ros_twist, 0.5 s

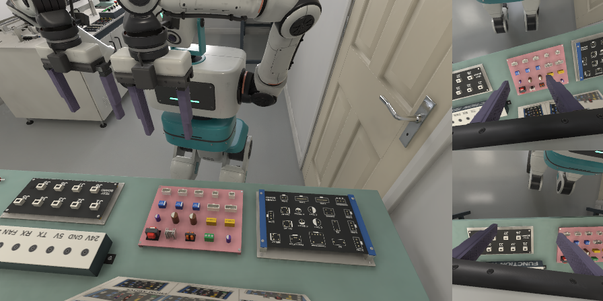R 334 -165 241, 0 0 -100, 0 100 0, 128. L 397 75 267, 0 1 -100, -7 100 1, 78. Base. Camera 753 302 583, -70 -19 -69, -25 97 -1

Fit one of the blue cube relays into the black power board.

right_twist: {linear: {x: 0.000, y: 0.000, z: 0.000}, angular: {x: 0.00, y: 0.00, z: 0.00}}
right_gripper: {position: 0.128}
left_twist: {linear: {x: 0.058, y: -0.076, z: -0.208}, angular: {x: 0.00, y: 0.01, z: 0.18}}
left_gripper: {position: 0.029}
cmd_vel: {linear: {x: 0.000, y: 0.000}, angular: {z: 0.000}}
